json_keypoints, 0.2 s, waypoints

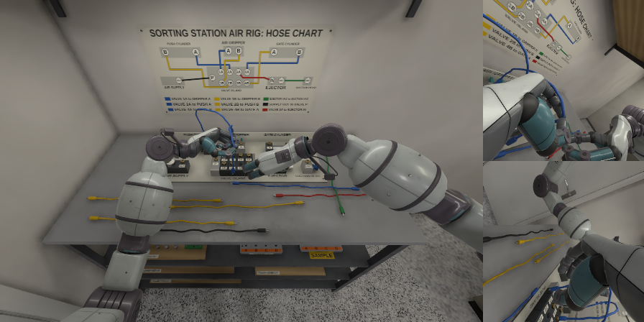R 566 -59 174, 50 34 -80, -40 91 13, 34, tips 21 31 153, 34 85 154, 9 85 154. L 613 13 226, -33 -92 -21, -94 34 0, 0, tips 24 -45 133, 28 -65 135, 9 -56 79. Base. Head 0 45. Camera 119 0 664, 71 0 -71, 0 -100 0
{"right": {"points": [506.0, -99.6, 269.8, 576.4, -83.9, 170.1, 554.9, -34.8, 177.4], "thumb": [21.3, 30.8, 153.3], "index": [33.5, 85.1, 154.3], "middle": [8.8, 85.5, 154.2]}, "left": {"points": [653.1, 123.0, 251.3, 603.6, 16.1, 226.4, 622.4, 9.3, 226.3], "thumb": [24.4, -44.7, 133.1], "index": [27.8, -64.8, 135.1], "middle": [8.9, -55.6, 78.6]}, "base": [0.0, 0.0, 0.000], "head": [-0.001, 0.785]}

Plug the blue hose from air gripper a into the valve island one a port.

{"right": {"points": [505.9, -99.6, 269.9, 576.4, -84.1, 170.2, 554.7, -34.5, 177.5], "thumb": [21.4, 30.4, 153.3], "index": [33.5, 85.7, 154.4], "middle": [8.8, 85.4, 153.7]}, "left": {"points": [653.1, 123.2, 251.2, 603.6, 16.3, 226.2, 622.4, 9.5, 226.2], "thumb": [27.2, -67.6, 120.0], "index": [32.6, -43.6, 120.8], "middle": [8.9, -55.7, 78.5]}}
